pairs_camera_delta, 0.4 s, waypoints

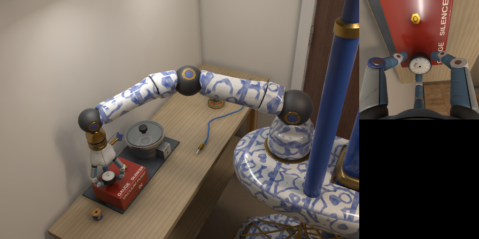R -245 196 1272, 9 77 64, 41 55 -72, 55, tips 0 -36 146, 31 18 147, -31 17 146. Base. Camera 1066, -9 -76 -64

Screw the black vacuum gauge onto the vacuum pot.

position x=+0 y=+0 z=+0 rotation rx=+0.0 ry=+0.1 rz=+0.1 grip=-10 thumb thumb_x=+0 thumb_y=+7 thumb_z=+0 index index_x=-3 index_y=-1 index_z=+0 middle middle_x=+3 middle_y=-1 middle_z=+0 | base forward=+0 left=+0 turn_left=+0.0
